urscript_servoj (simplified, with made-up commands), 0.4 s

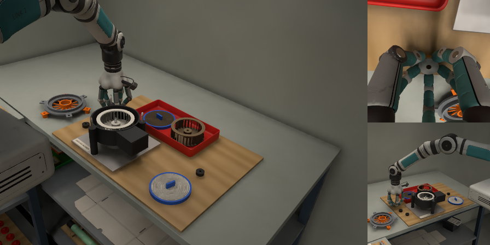R joints -26 76 53 0 51 -100, 684 303 33, 0 0 -100, -58 81 0, 30, tips 0 -23 147, 21 -7 146, 13 19 147, -13 18 147, -21 -7 146. Torso joints 849. Base. Camera -59 -485 652, 71 46 -53, 58 -81 7
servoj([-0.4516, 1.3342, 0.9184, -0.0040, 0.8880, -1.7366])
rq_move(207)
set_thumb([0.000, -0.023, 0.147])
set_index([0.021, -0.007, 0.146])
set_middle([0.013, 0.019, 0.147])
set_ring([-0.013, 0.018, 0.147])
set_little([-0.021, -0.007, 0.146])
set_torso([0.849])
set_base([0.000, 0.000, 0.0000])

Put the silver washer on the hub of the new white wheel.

servoj([-0.4514, 1.2742, 0.9676, -0.0040, 0.8985, -1.7369])
rq_move(232)
set_thumb([0.000, -0.019, 0.144])
set_index([0.017, -0.006, 0.144])
set_middle([0.010, 0.013, 0.143])
set_ring([-0.010, 0.014, 0.143])
set_little([-0.017, -0.005, 0.144])
set_base([0.000, 0.000, 0.0001])
